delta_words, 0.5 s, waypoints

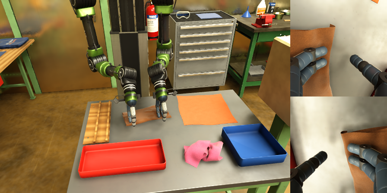R -86 676 827, 4 95 -30, -19 31 93, 35, tips 0 -29 145, 12 24 146, -12 24 146. L 63 685 870, 4 95 -30, 21 -30 -93, 39, tips 0 29 145, 12 -28 146, -12 -28 147. Base. Camera 1560, -2 54 84, 100 4 0

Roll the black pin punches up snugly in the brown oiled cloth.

R right 2 down 8 near 14 tipaway 0 open 14t500499500i500513503m500514503 L right 4 near 18 tipaway 0 open 1t500500500i500500500m500499500 B500500500
